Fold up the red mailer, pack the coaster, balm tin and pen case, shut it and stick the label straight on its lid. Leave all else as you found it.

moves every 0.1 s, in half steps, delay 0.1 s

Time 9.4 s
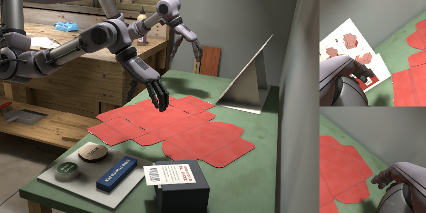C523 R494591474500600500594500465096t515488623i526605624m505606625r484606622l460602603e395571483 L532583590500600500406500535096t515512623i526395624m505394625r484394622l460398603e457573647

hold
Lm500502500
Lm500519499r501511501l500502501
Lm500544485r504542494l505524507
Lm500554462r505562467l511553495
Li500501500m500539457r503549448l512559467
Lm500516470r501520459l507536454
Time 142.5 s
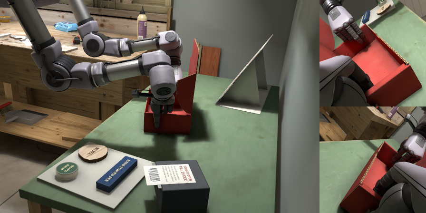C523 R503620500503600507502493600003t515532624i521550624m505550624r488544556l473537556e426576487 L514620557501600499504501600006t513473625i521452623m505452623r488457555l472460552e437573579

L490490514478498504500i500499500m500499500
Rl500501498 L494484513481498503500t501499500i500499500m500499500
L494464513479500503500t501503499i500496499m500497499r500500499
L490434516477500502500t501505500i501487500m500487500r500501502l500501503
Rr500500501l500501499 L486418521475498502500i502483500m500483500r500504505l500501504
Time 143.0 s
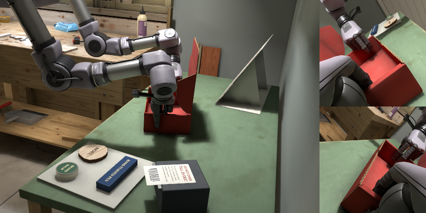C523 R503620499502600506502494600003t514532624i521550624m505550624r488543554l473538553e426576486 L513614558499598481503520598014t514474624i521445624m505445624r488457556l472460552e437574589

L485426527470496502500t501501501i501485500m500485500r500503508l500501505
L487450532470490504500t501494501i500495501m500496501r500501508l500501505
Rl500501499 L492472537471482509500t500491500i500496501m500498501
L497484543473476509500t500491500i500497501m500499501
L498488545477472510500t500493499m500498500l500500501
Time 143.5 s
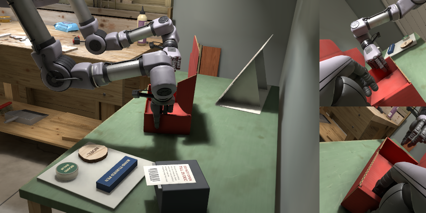C523 R503620500501600507503493600003t514532624i521550623m505549624r488544555l472539551e426575486 L511599564499590457493543590026t515470625i523428625m505430625r489460566l473462559e432575609

L500490546478470513500t500495500
L501494544478470513500t500496500
L501496544478468511500t500497500
L501494542478468511500t500496500
L510494540479472509500t500496500
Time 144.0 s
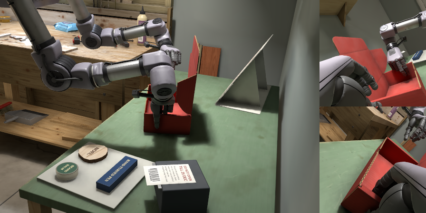C523 R503620500501600507503493600003t514532624i521550623m505549624r488544555l472540551e426575486 L513595575505580441464557574021t515463624i523426626m505428625r489460566l473462560e422572626

L529494532483478508500t500496500
L554496521488484505500t500496500
L583498508t501492497i499506499m500505499r500500499l500500499
L596498499t500499500i500502500m500501500r500501500l500501500
L599496493t500501500i500504500m500503500r500501500
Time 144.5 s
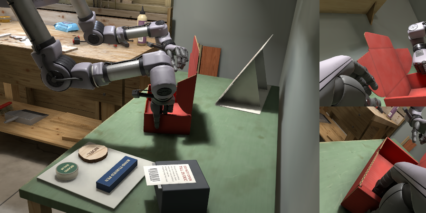C523 R503620500501600507503493600003t514532624i521550623m505549624r488544555l472540551e426575486 L528594580510573433451563561010t516455623i523429625m505431625r489460566l473462559e436568623

L577498483t499502501i500504500m500504500
L544500466i500505500m500504500r500499500
L512504456502498501500i500505500m500504500l500499500
L491506456500496500500i500505500m500504500
L476508467498494499500t500502500i500505500m500504500
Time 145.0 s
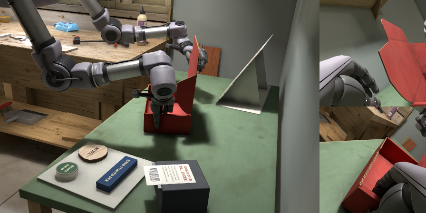C523 R503620500501600507503493600003t514532624i521550623m505549624r488544555l472540551e426575486 L542593572510573433451562561006t515457624i522435625m505435625r489460566l473463559e447566613

L462510486495492497500i500505500m500504500
L456512503493490496500i500505500m500504500
L450516507491488495500i500505500m500504500
L451516499489486493500i500505500m500504500
L451516491490484489500i499506500m500504500
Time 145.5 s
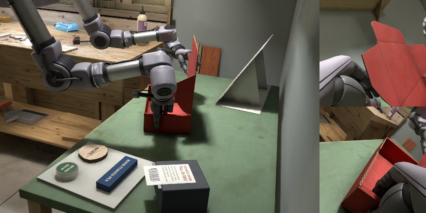C523 R503620500501600507503493600003t514532624i521550623m505549624r488544555l472540551e426575486 L533595569519569430448568553001t515458624i521442626m505442625r489460566l473462560e431573615

L453516483491486487500i500500499m500505500
L458516472496488484500i500499499m500505500
L464514465498490483500t500499500i500500499m500503500
L470512459500492484500t502485494i499510497m500505496r500500498l500500499
L480510457502494484500t504471485i499517494m500511492r500500497l500500497
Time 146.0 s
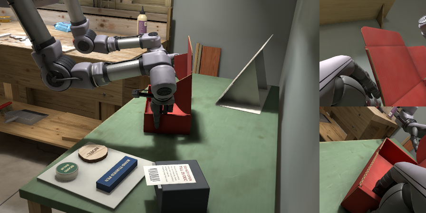C523 R503620500501600506503494600003t514531624i521549623m505549624r488544555l472540551e426576486 L524598563537562430453577543000t515458624i521445625m505448625r489460566l473462559e416578611

L492506452504496486500t505467481i498519492m500514491r500500497
L500502452503498488500t504476488i499514494m500509495r500500497l500500498
L503504451503498490500t503486493i499509497m500504498r500500497l500500498
L498504470503498495500t502494497i500504499m500499500r500500497l500500498
L488498505499500502500t501502500i500499500m500496502r500500497l500500498
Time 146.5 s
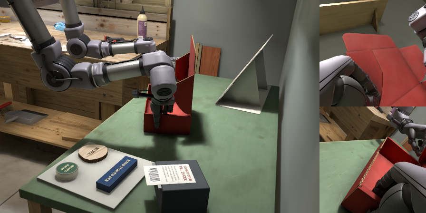C523 R503620499501600507503493600003t514532624i521549623m505549624r488543555l472540551e426576486 L524598551546559433460581544000t514455623i521448625m505450623r489459561l473462556e413581600

L478496537498502508500t500502500m500496502r500499497l500499498
L473496547497504510500i500499500l500499498
L468494543497504510500r500499500l500499499
L459490537498502508500t501494498i500502500m500502499r500500502l500500501
R485526502505502505500t503524492i499492496m500490495 L452488533500502506500t503480491i499510496m500510495
